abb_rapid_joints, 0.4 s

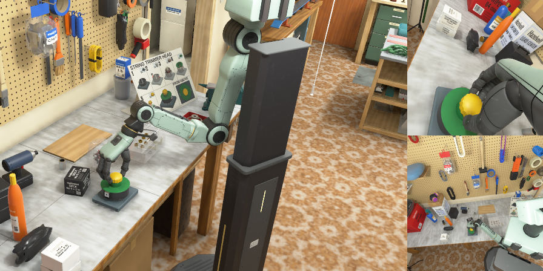R joints -79 4 115 8 -84 -12, 127 498 107, -1 -1 -100, -5 100 -1, 39, tips 19 27 149, 31 85 150, 8 84 150, -14 50 71. Torso joints 840. Base. Camera -1136 1157 1128, 66 -56 -50, -60 -80 10
MoveAbsJ [-79.1,4.4,115.2,8.3,-83.8,-11.7], vmax, fine, tool0;
g_MoveTo 38.9;
Set_thumb [18.6,26.6,148.6];
Set_index [30.6,85.2,149.9];
Set_middle [8.2,84.0,149.5];
Set_ring [-13.5,49.8,70.8];
Set_torso [840.1];
Set_base [0.0,0.0,0.0];

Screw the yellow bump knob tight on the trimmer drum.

MoveAbsJ [-89.4,4.1,115.6,-16.5,-86.4,24.7], vmax, fine, tool0;
g_MoveTo 24.8;
Set_thumb [20.6,32.1,147.6];
Set_index [30.3,82.7,149.3];
Set_middle [8.2,82.0,148.9];
Set_ring [-13.5,50.4,68.8];
